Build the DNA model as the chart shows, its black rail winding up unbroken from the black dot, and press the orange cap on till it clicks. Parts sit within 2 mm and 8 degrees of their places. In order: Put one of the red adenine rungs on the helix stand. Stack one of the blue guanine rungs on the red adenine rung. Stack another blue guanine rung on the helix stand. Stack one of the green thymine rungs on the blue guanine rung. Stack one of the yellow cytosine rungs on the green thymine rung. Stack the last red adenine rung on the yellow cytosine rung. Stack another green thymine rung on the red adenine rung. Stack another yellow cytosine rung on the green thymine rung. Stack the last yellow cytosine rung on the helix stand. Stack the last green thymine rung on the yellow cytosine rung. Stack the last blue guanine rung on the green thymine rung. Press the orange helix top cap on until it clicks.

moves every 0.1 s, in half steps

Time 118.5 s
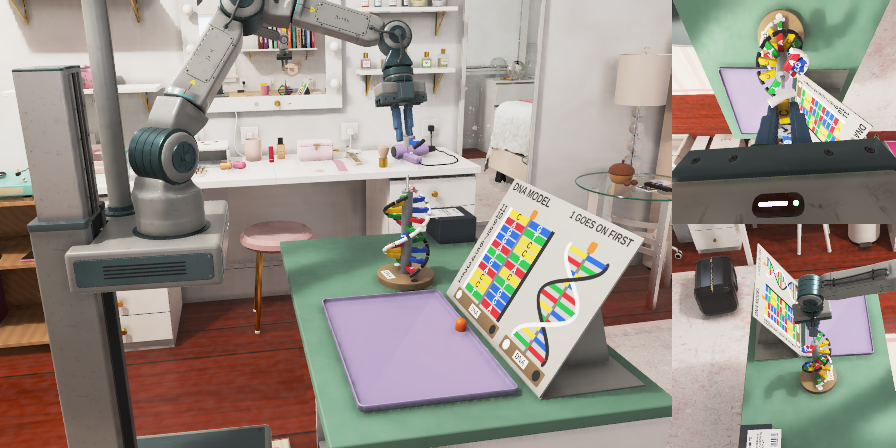C518 R541561588508595470596500527013e450486603

R497572503
R498570501
R500554500
R500538500
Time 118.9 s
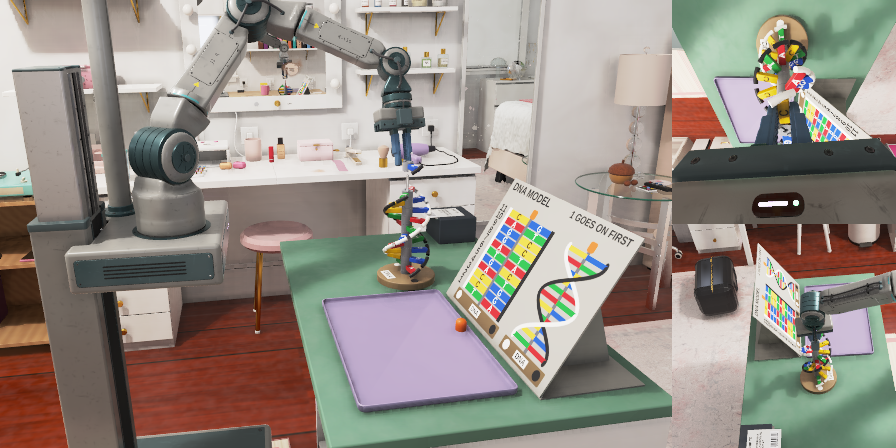C518 R541575588508595470596500527013e453490606

R498526501
R500520500
R500512500
R500506500
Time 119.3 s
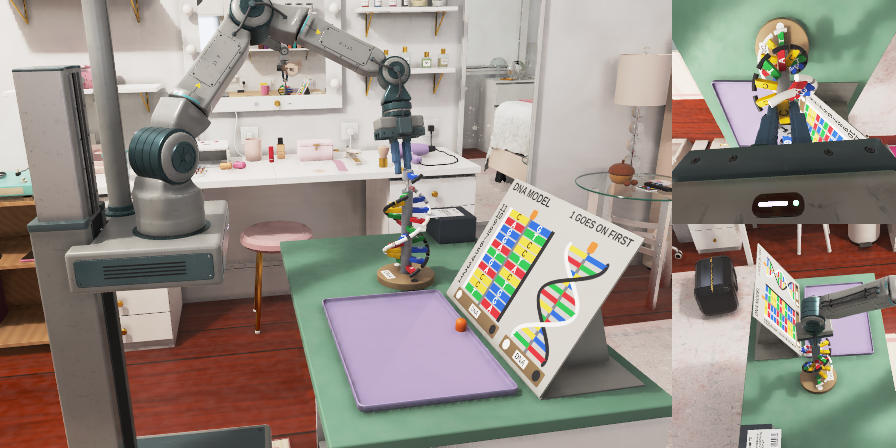C518 R541579588508595470596500527013e454491607

hold
hold
R499508498
R499516498
R500526500
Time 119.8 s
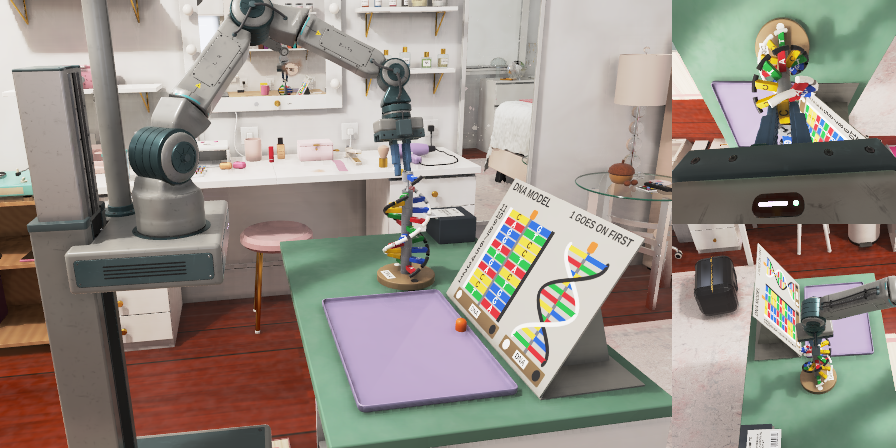C518 R541580588508595470596500527013e454492608

R500532500
R500528500
R502518499
R500510500
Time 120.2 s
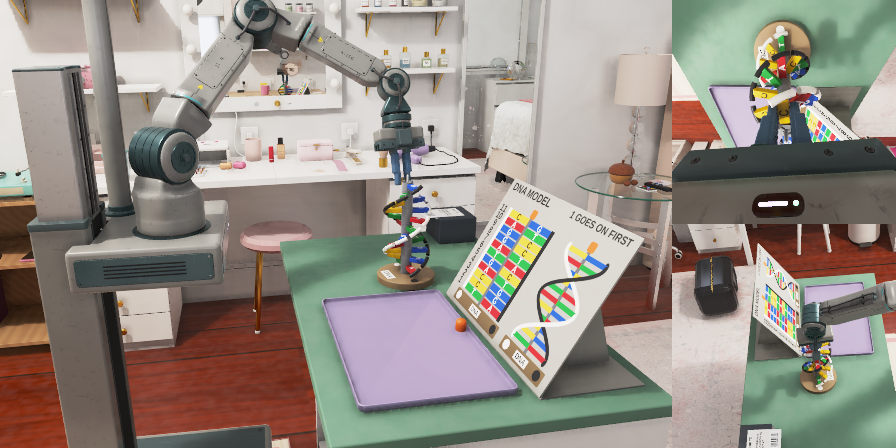C518 R541585588508595470596500527013e456493609

hold
hold
R500502500502500499513
hold
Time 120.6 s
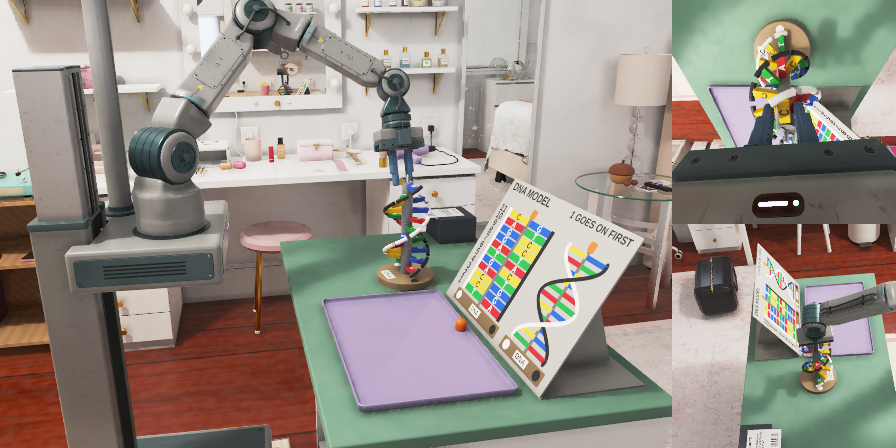C518 R541585588509595470596500527026e455493609

R500500500
hold
hold
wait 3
R500474500e489492500
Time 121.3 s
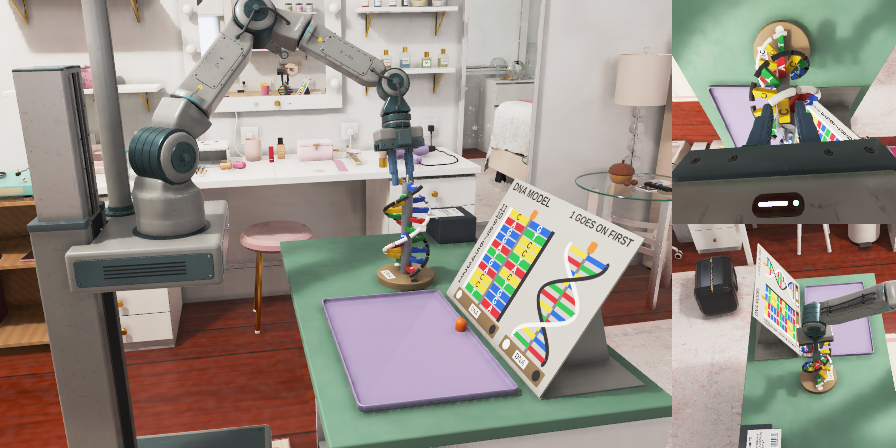C518 R541585588509595470596500527026e455493609

R501442497
R503416486
R507406469503500501500
R515420444
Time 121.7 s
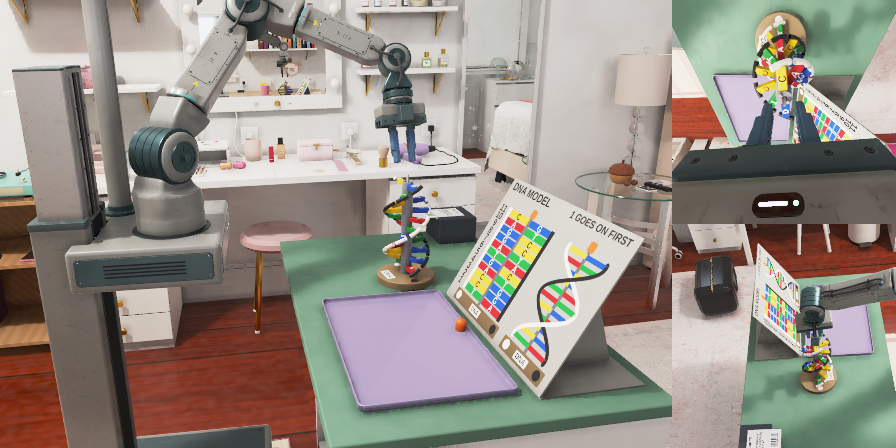C518 R541569585509595471596499527026e452488604

R522444419503500501500
R529476403503500503500
R530502396
R530526396503502501500
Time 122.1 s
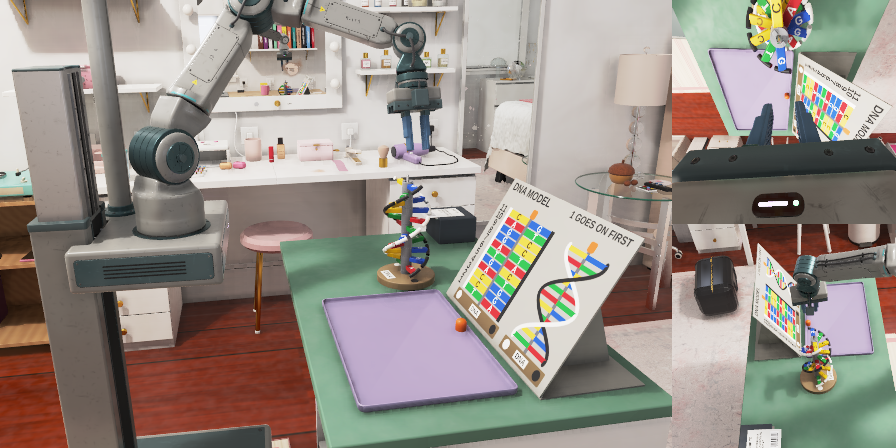C518 R547561565507596473596500527026e458485594

R530542401504500500500
R527554404
R525562409504500498500
R523570416
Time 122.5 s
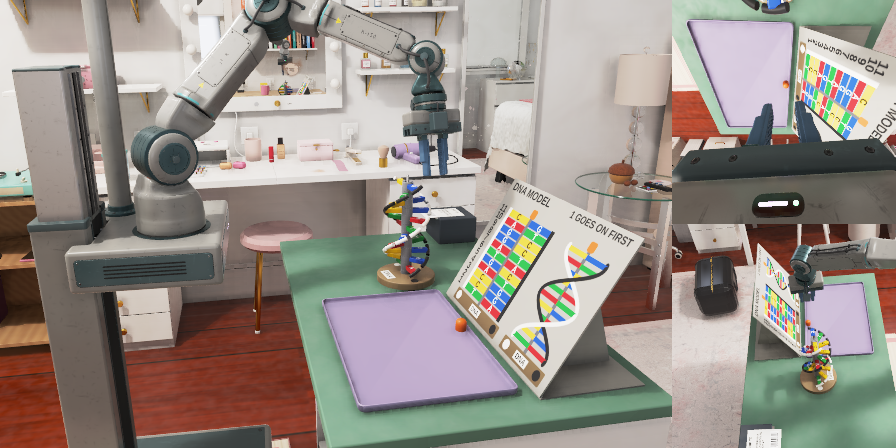C518 R553572545507597476596500527026e469489586

R523578421503500501500
R522584428503500501500
R522588432504500500500
R518592438e551548466
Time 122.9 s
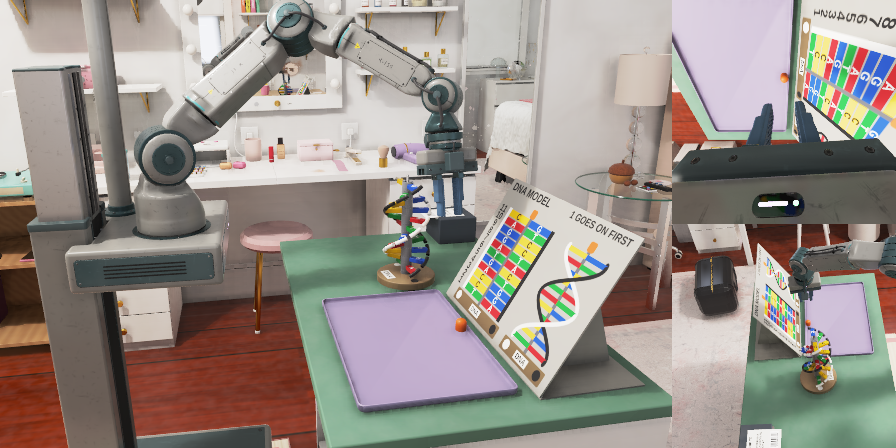C518 R557590528506597478596500527026e481498577

R515596444504500498500
R514600455504500500500
R511602459
R510600468502500499500
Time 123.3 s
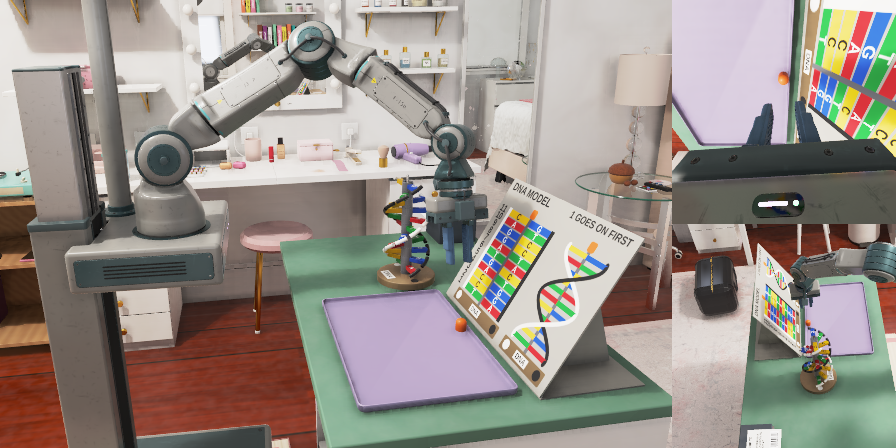C518 R560611518505598481596501527026e492511569

R508588477504500498500
R505568485
R502550490503500501500
R501528497
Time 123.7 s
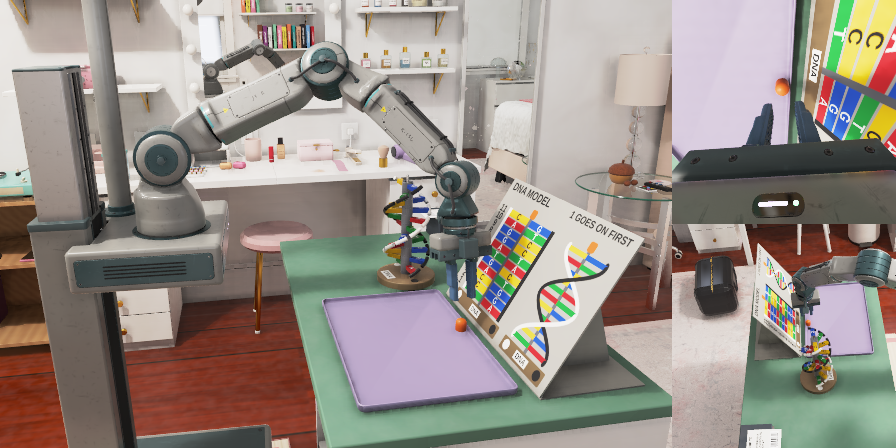C518 R561627514505598483596500527026e497520564

hold
R500500500
hold
R500502500500498500512
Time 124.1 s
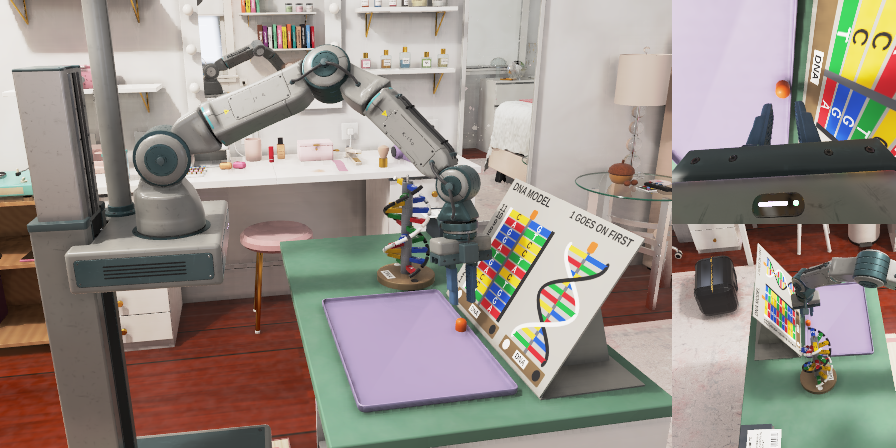C518 R561628514504598483596500527026e498521564

R500502500502482499500
R500502500504464500500
R502504499505450502500
R500506500506442504500
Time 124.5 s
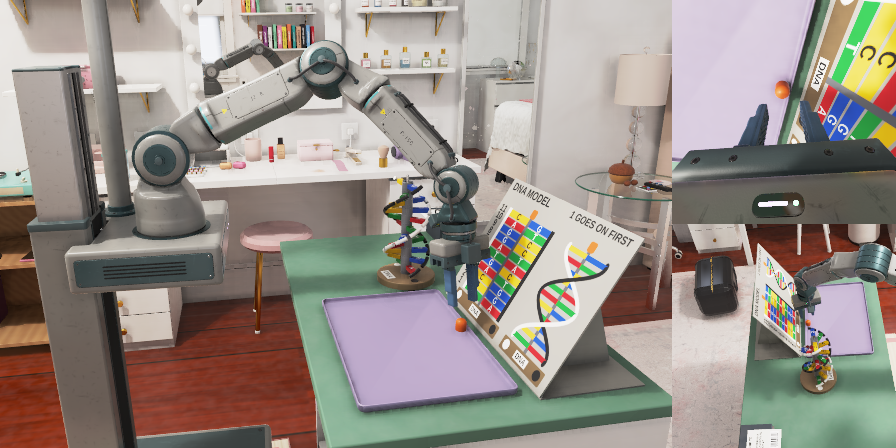C518 R562628514507599487587500549038e497518559

R500504500506438504500
R500502500506438504500
R498504501504440505500
R498504501504440505500
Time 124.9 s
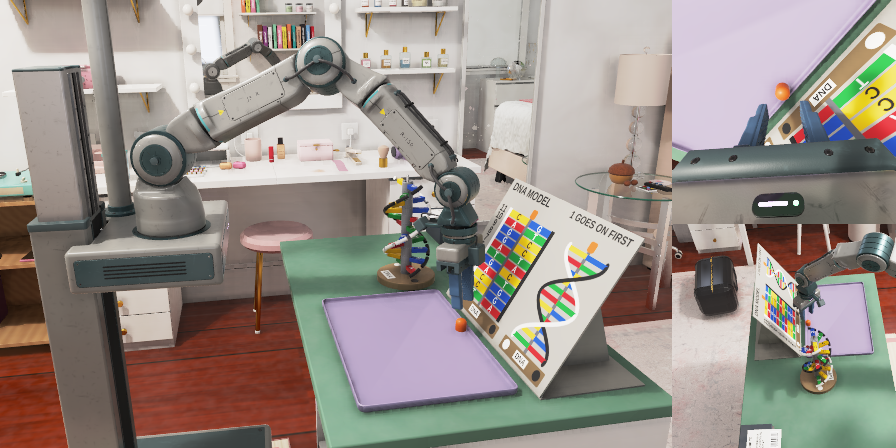C518 R561629514508600495557500582038e496516549

R498504501502438506500
R499504498502438506500e499504477
R497506499501438508500
R498504501501440508500
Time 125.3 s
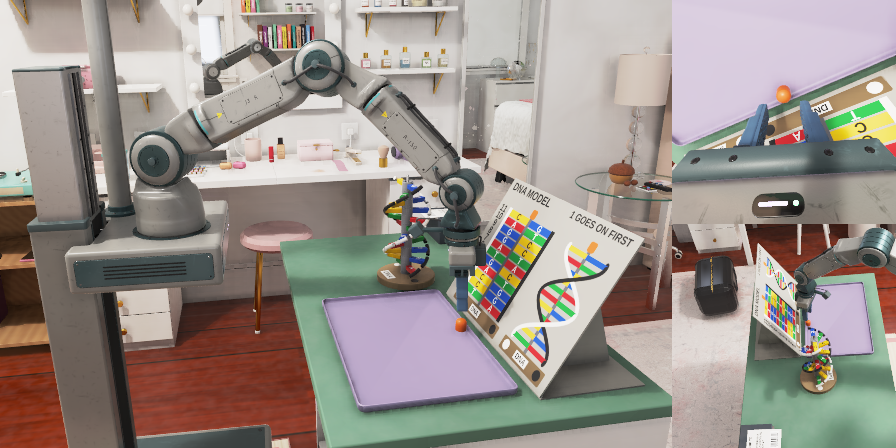C518 R561629514504600500513500599038e495517544

R497504497500450506500
R497504499500462504500
R498504501499478503500
R500502500
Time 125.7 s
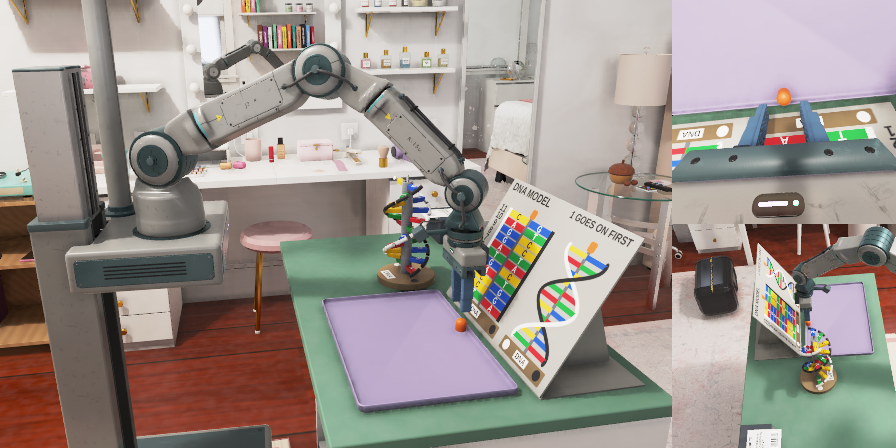C518 R561630514500600500484500599038e495518541

hold
hold
R500524500
R500546500
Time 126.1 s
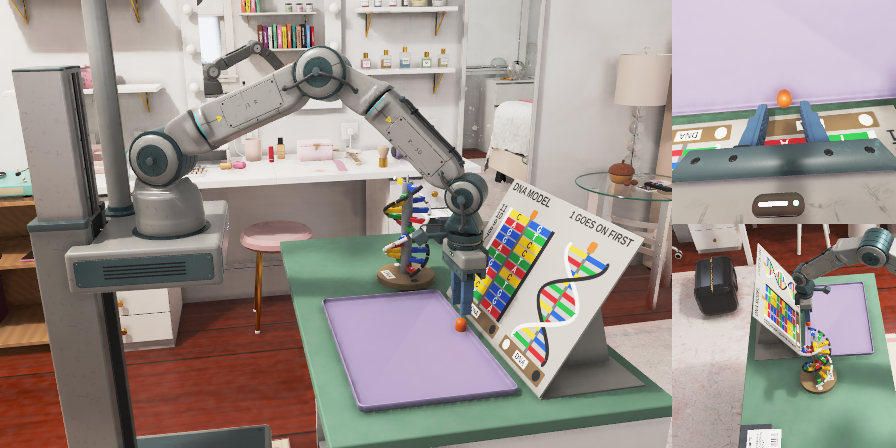C518 R560633514500600500484500599038e496519541

R500552500
R500542500
R500530500
R500522500
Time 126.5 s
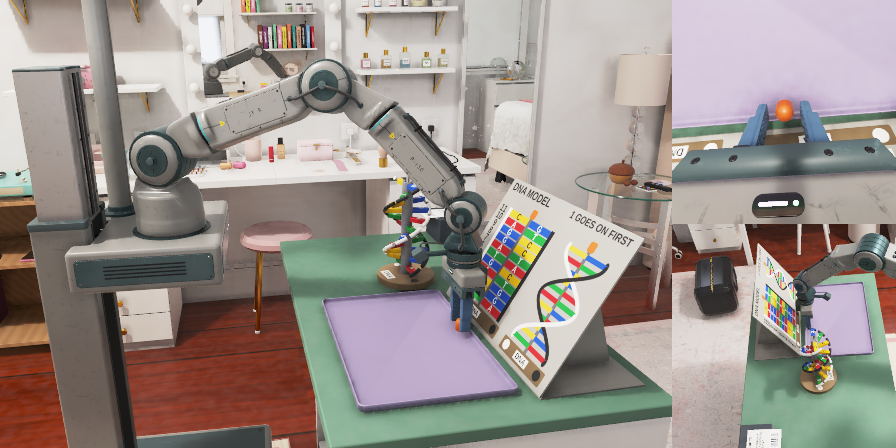C518 R561641514500600500484500599038e498525540

R500512500
hold
hold
R500502500500500500462
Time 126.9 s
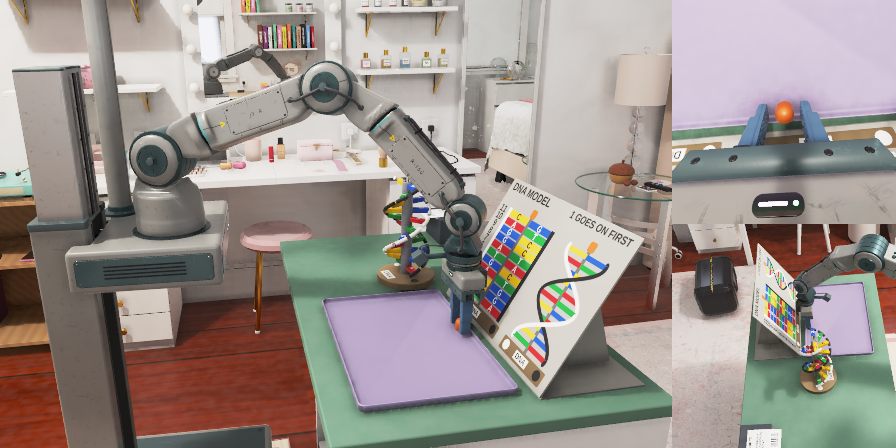C518 R560641514500600500484500599038e499526539

hold
hold
hold
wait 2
R500474500
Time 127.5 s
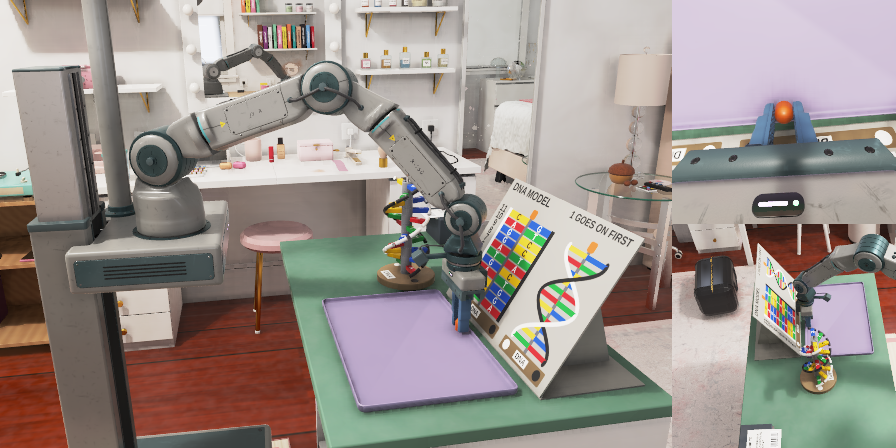C518 R560641514500600500484500599022e499526539

R500444500
R498416505
R495404513
R494398522
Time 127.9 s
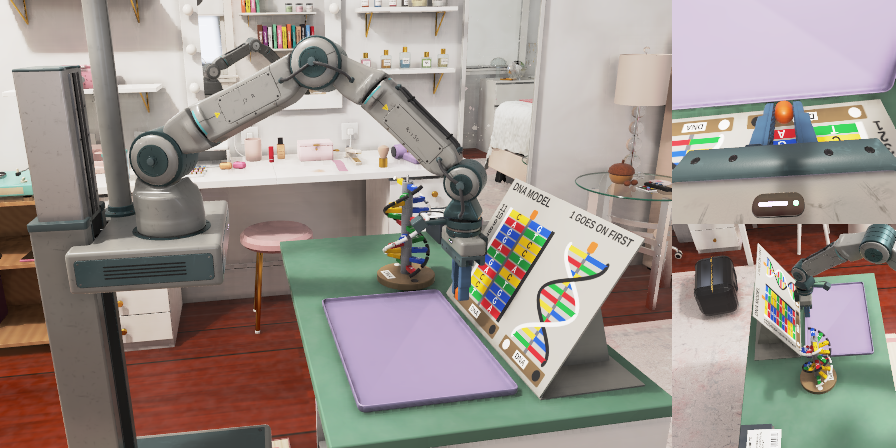C518 R560622515500600500484500599022e494515541

R493398529
R489402537
R486406545
R483410553
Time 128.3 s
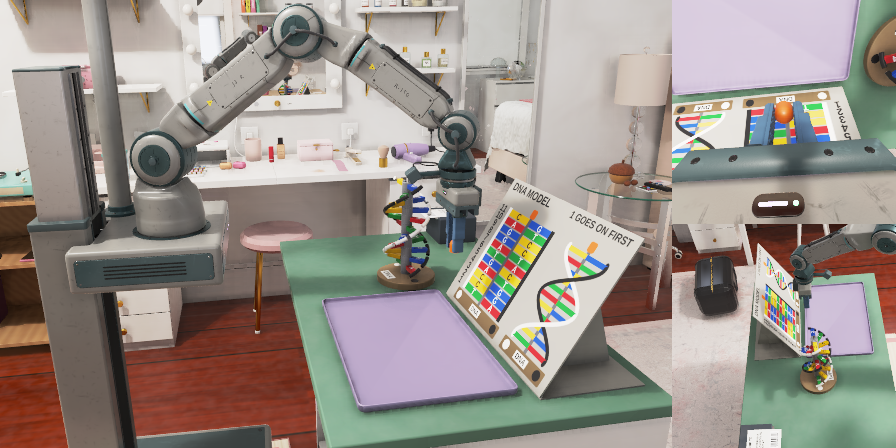C518 R558603523500600500484500599022e485501547

R484414559
R482420566
R480426571
R478430577
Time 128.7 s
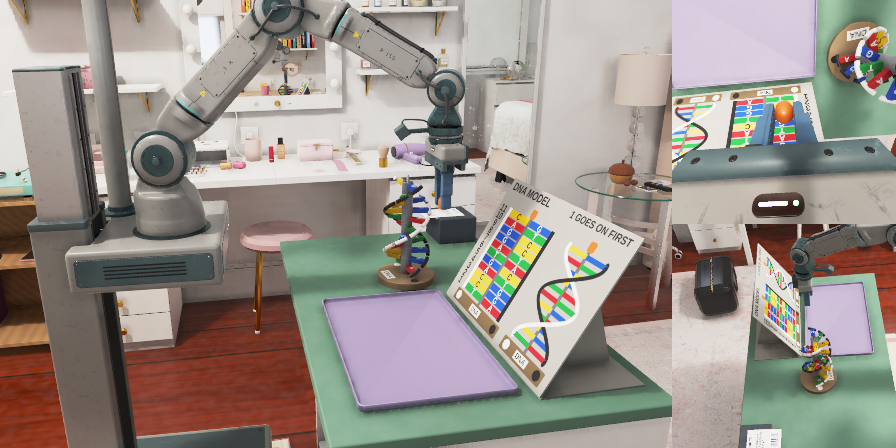C518 R554583539500600500484500599022e476490555

R478436581
R475444586
R475450591
R475458595
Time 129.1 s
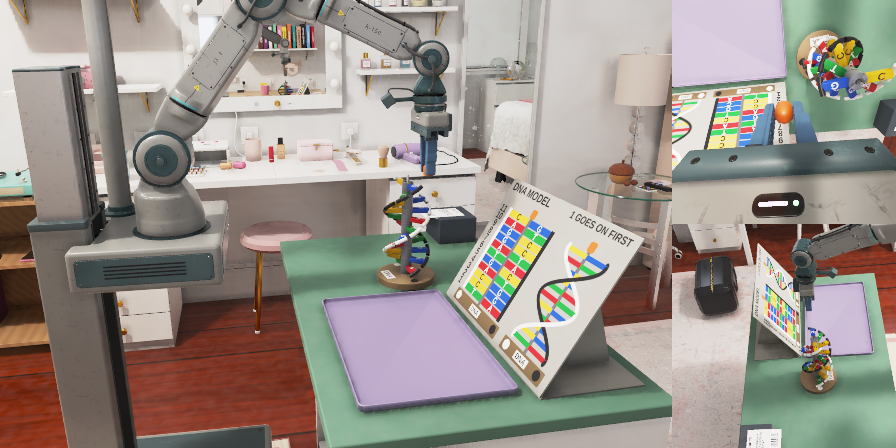C518 R549570558500600500484500599022e467482562

R473468596
R473480591
R476488582
R481496564
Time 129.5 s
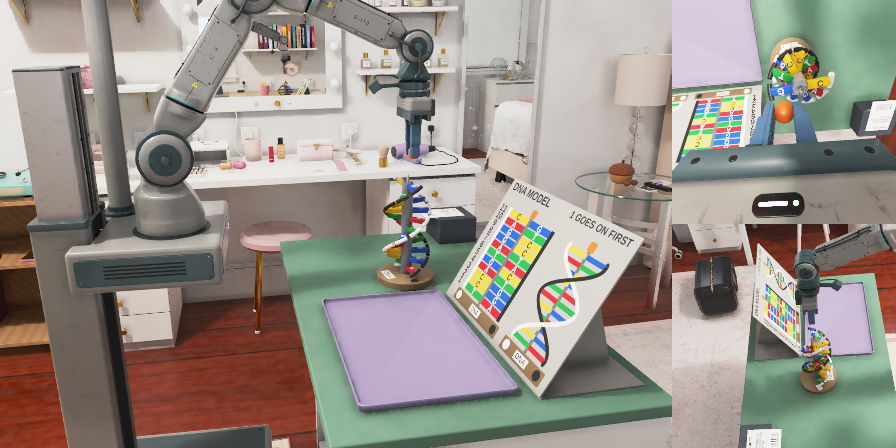C518 R544566577500600500484500599022e460479569

R487500547
R493504525
hold
hold
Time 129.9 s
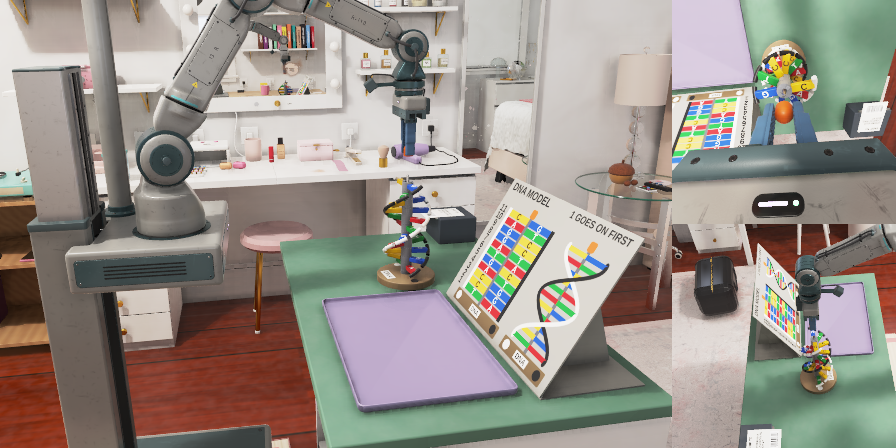C518 R542566581500600500484500599022e459479571

hold
R501526502
R501550502e512508512
R501552502
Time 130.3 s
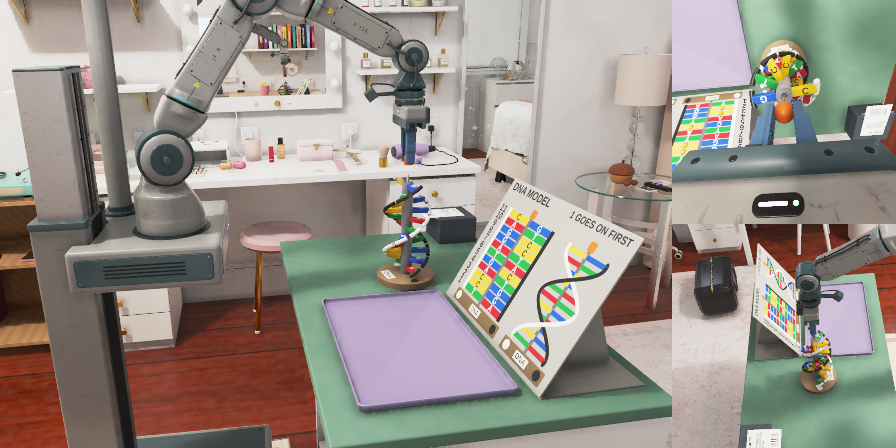C518 R542573581500600500484500599022e461480572

R500538500
R497528499
R499522498
R500516500
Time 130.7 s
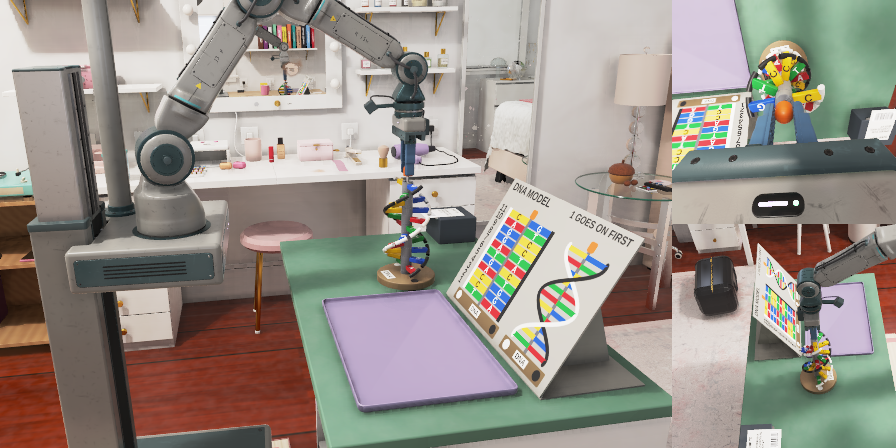C518 R542578581500600500484500599022e463481573

R500514500
R500518500
R500518500
R502516499
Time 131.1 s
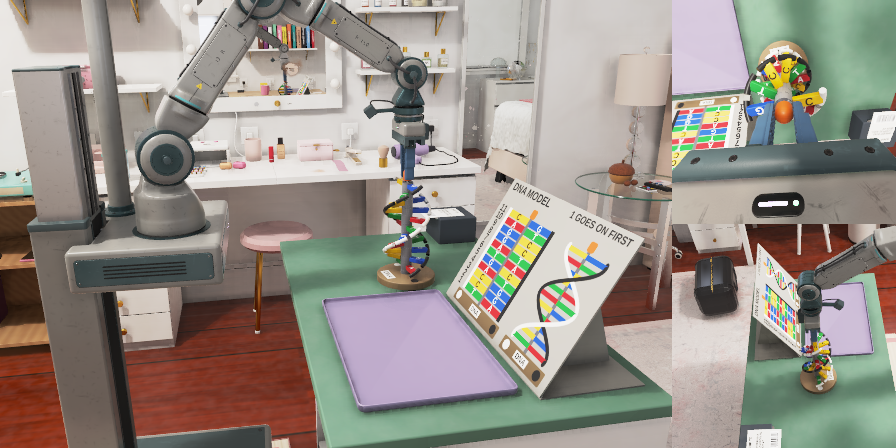C518 R542580582500600500484500599022e464482573

R502516499
hold
hold
R502506499
R500498500
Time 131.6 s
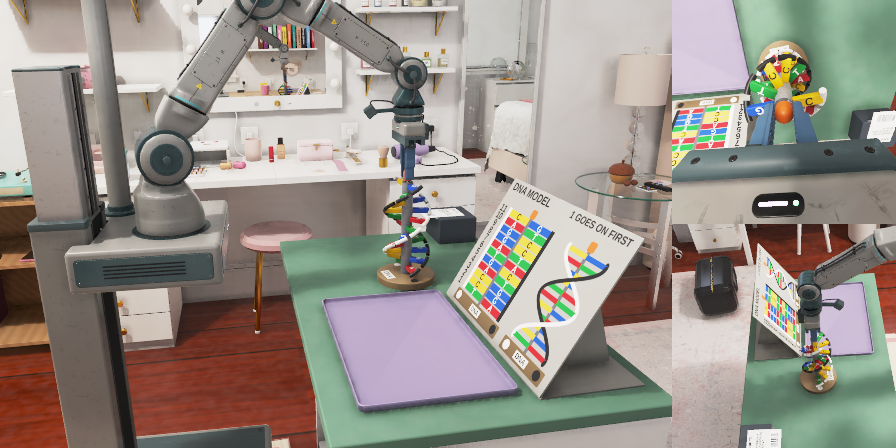C518 R542580582500600500484500599022e464482573

R500496500
hold
hold
R500498500500500500529
R500500500
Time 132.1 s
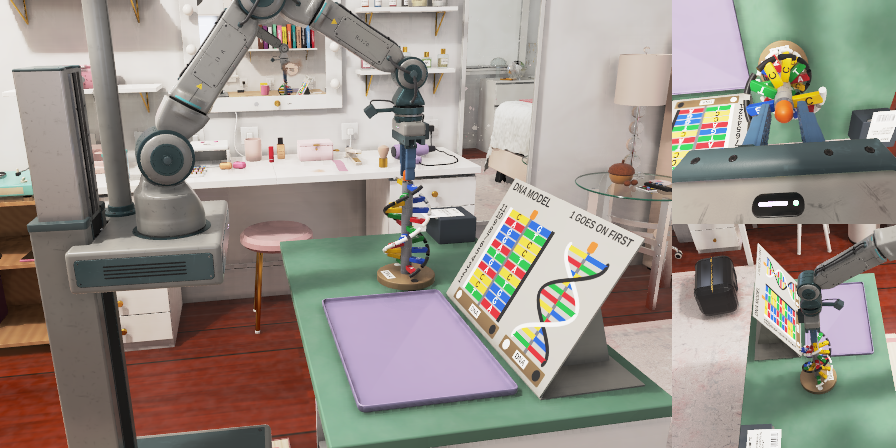C518 R542580582500600500484500599047e464482573

hold
R499502498
hold
R500494500
R500474500
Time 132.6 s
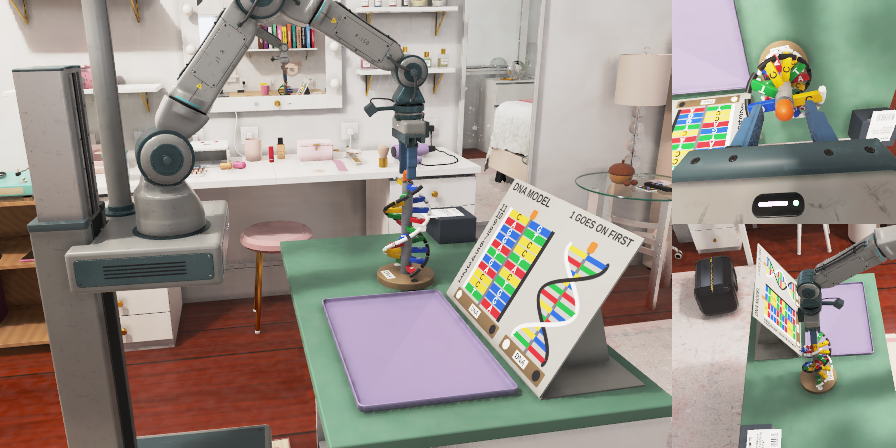C518 R542578582500600500484500599051e463481573

R500448500
R499422498
R500410500
R500420500
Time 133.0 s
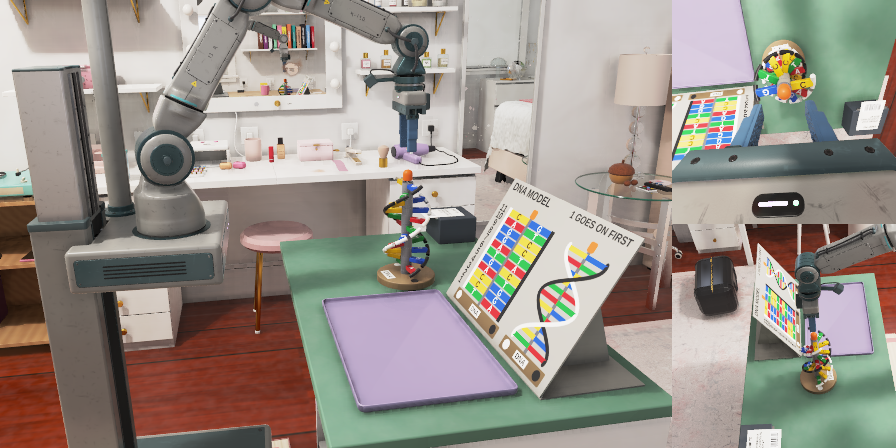C518 R542561581501600500484500599051e458478571

R498440501
R500468500
hold
hold
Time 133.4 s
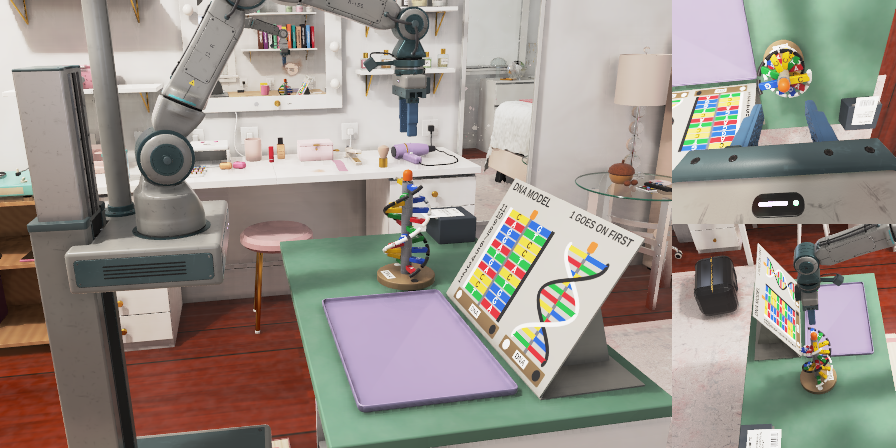C518 R542555581500600500484500599051e456477571

hold
hold
hold
hold
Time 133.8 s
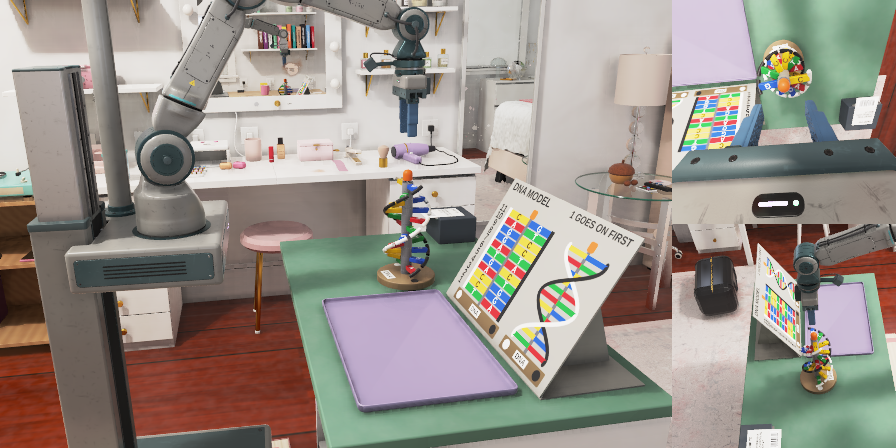C518 R542555582500600500484500599051e457477571

hold
hold
hold
hold
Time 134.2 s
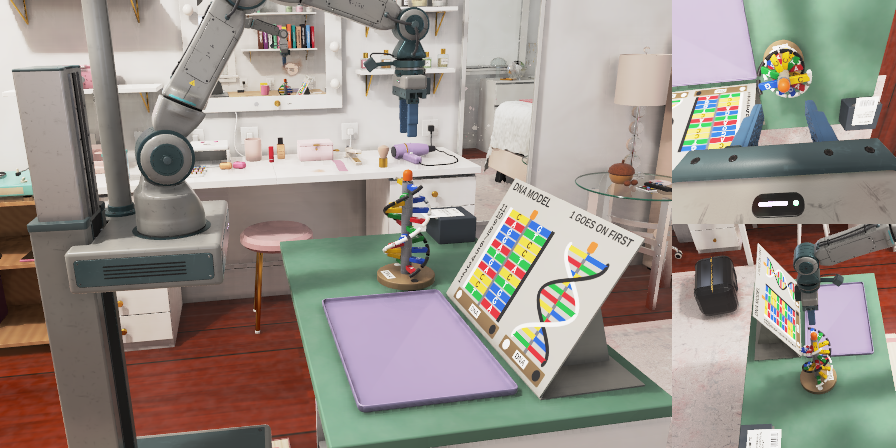C518 R542555582500600500484500599051e457477571

done
